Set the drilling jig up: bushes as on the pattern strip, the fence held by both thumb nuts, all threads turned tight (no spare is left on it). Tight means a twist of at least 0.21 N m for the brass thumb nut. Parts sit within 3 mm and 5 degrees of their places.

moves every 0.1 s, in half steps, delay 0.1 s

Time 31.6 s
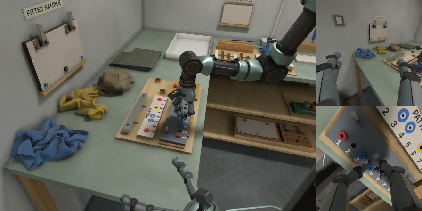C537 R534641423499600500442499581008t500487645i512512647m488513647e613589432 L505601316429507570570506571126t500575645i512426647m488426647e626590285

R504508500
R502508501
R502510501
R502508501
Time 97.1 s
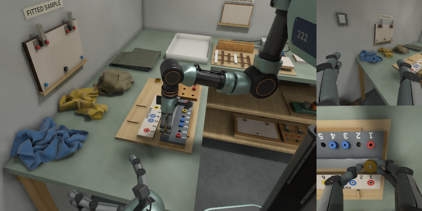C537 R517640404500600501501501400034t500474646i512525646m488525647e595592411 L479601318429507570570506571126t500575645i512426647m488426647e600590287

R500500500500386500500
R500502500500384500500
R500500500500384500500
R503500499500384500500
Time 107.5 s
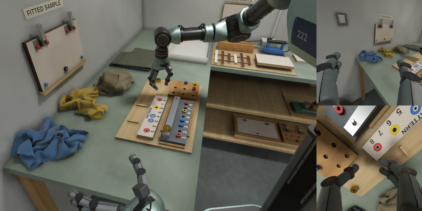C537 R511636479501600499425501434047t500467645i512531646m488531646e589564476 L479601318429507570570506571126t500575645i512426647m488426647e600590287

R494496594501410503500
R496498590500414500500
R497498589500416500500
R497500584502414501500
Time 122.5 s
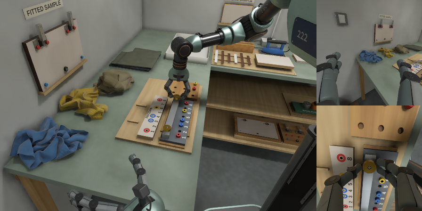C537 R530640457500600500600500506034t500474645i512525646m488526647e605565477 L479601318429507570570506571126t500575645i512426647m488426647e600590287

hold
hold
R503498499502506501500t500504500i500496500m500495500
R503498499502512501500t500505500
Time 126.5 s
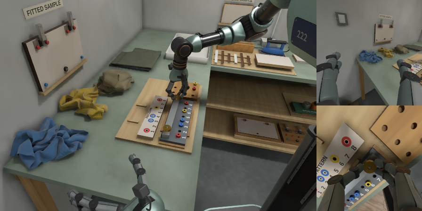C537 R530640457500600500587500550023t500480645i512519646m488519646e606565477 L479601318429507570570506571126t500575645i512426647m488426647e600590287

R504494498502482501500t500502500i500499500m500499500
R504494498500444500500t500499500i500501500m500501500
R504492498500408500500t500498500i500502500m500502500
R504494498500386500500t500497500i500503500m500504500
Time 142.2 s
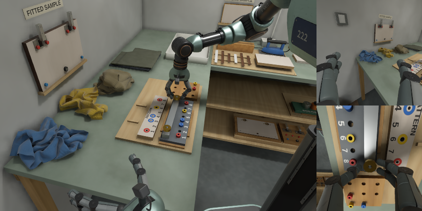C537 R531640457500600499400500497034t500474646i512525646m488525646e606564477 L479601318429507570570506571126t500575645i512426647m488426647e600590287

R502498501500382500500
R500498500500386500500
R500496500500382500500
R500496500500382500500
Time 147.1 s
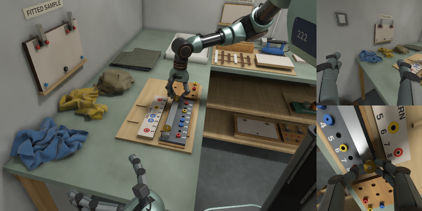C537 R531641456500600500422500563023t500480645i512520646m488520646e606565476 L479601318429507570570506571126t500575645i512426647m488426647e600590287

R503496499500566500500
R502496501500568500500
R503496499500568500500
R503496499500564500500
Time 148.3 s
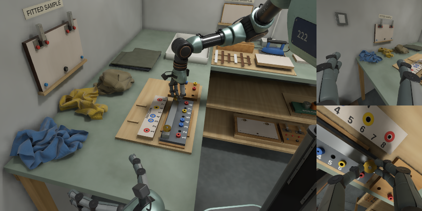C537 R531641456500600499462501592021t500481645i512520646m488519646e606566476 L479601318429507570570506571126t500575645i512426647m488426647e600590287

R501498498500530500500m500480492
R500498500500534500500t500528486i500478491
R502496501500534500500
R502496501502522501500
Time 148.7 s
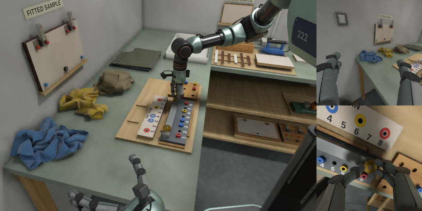C537 R530641456500600499483501599020t500482645i512519646m488519645e606566476 L479601318429507570570506571126t500575645i512426647m488426647e600590287

R502498501502510501500
hold
hold
R502496501500516500500
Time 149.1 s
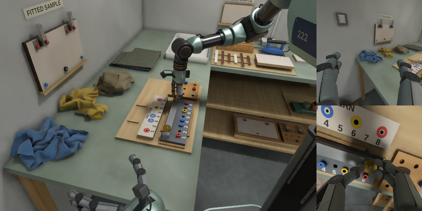C537 R530641456500600500486500599020t500482645i512519646m488519645e606566476 L479601318429507570570506571126t500575645i512426647m488426647e600590287

R500496500500528500500
R500496500500522500500
R502496501500510500500
hold
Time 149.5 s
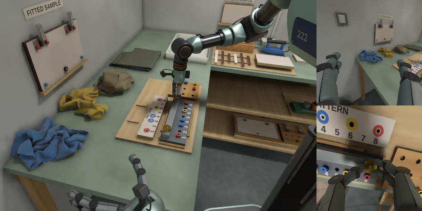C537 R530641456500600500498500600020t500482645i512519646m488519646e606566476 L479601318429507570570506571126t500575645i512426647m488426647e600590287

hold
Rt500515494i500489496m500489496
Rt500499500i500499500m500499500
Rt500499500i500501500m500501500
R501494498t500498500i500503500m500503500
R501486498t500498500i500504500m500504500
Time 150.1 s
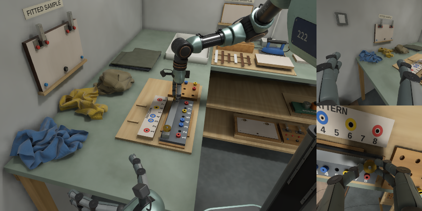C537 R530641456500600500499500600026t500478646i512521646m488521646e606566476 L479601318429507570570506571126t500575645i512426647m488426647e600590287

R501476498t500492500i500508500m500509500
R503468499t500482499i500516500m500517500
R504460498t500480500i500519501m500519501
R504464500502498501500
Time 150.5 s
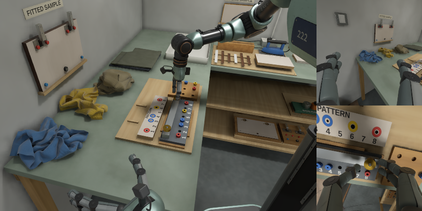C537 R530635456500600500499500600054t500464645i512535646m488535646e604560481 L479601318429507570570506571126t500575645i512426647m488426647e600590287

R507474500504496505500i500508500
R513490498508492507500
R517502498513488510500
R520508498518484513500
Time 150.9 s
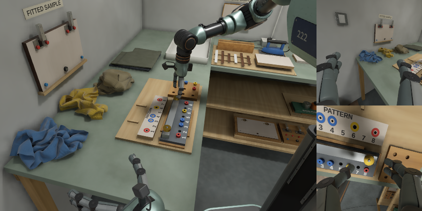C537 R532632457495600505494494600069t500457646i512543647m488542647e606555484 L479601318429507570570506571126t500575645i512426647m488426647e600590287

R523506497520480517500
R523500497521478519500
R521494496521478519500
R518488492519478518500
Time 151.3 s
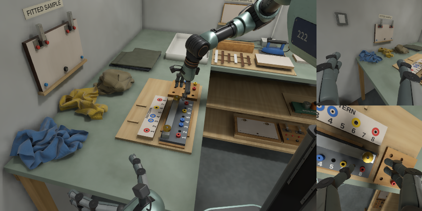C537 R536633457481596518481478596069t500456646i512543647m488542647e614555483 L479601318429507570570506571126t500575645i512426647m488426647e600590287

R518482489521478519500
R518476489521478519500
R517470487521478519500
R515464486521478519500
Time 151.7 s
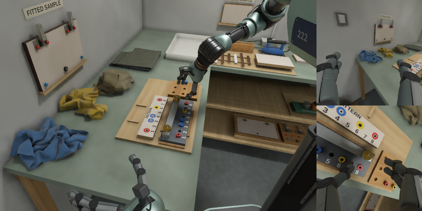C537 R538628455464589527471461587069t500456646i512543647m488542647e622553482 L479601318429507570570506571126t500575645i512426647m488426647e600590287

R515458486520478521500
R514452485520478521500
R511450485519480518500
R511452485518482517500
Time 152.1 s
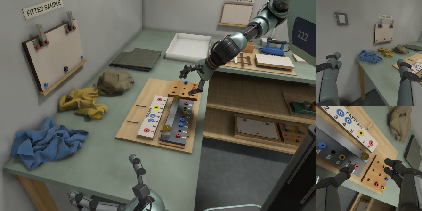C537 R540619452448579532465445576069t500456646i512543647m488542647e630550481 L479601318429507570570506571126t500575645i512426647m488426647e600590287

R510458487515484514500
R508470491511490509500
R505482496508494507500
R503490499
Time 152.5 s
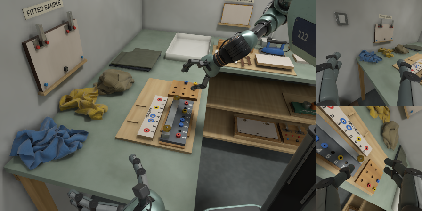C537 R542612450439572534463436568069t500456646i512543647m488542647e634547480 L479601318429507570570506571126t500575645i512426647m488426647e600590287

hold
R501498498
hold
hold
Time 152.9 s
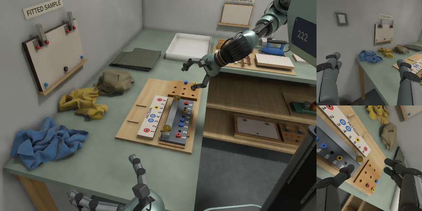C537 R541612450439571534463436567069t500456646i512543647m488542647e635547480 L479601318429507570570506571126t500575645i512426647m488426647e600590287

R503498499
hold
hold
hold
hold
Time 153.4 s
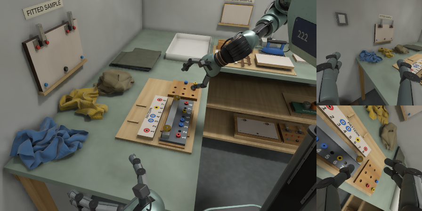C537 R541612450438571534463436567069t500456646i512543647m488542647e635547480 L479601318429507570570506571126t500575645i512426647m488426647e600590287

hold
hold
hold
hold
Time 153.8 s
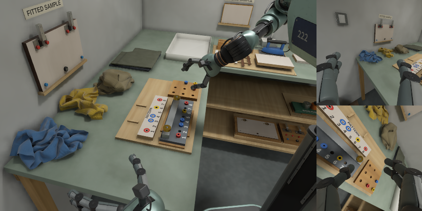C537 R541612450439571534463436567069t500456646i512543647m488542647e635547480 L479601318429507570570506571126t500575645i512426647m488426647e600590287

hold
hold
hold
hold
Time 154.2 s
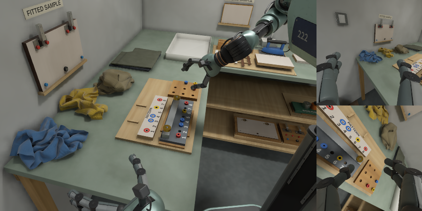C537 R541612450439571534463436567069t500456646i512543647m488542647e635547480 L479601318429507570570506571126t500575645i512426647m488426647e600590287

done
